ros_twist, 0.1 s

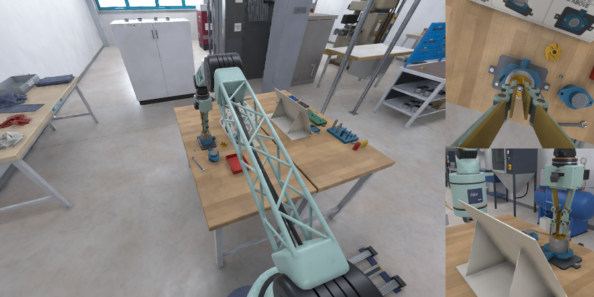R 1080 -47 136, 0 0 -100, -98 -17 0, 12. Camera 58 182 858, 70 -25 -66, -34 -94 0

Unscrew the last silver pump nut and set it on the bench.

twist: {linear: {x: -0.001, y: 0.002, z: 0.000}, angular: {x: -0.01, y: -0.02, z: 1.53}}
gripper: {position: 0.008}
